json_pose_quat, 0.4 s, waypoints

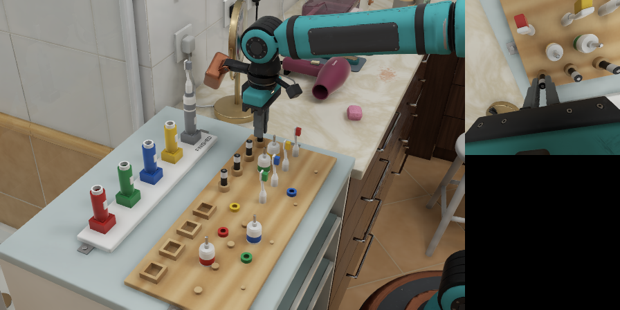R 587 126 44, 0 0 -100, -21 98 0, 12. Camera -32 1012 735, 51 -64 -58, -78 -63 1
{"arm": {"position": [0.587, 0.126, 0.044], "rotation": [0.001, 0.103, -0.995, 0.000], "gripper": 0.012}}

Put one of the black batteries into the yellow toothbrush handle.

{"arm": {"position": [0.586, 0.126, 0.098], "gripper": 0.000}}
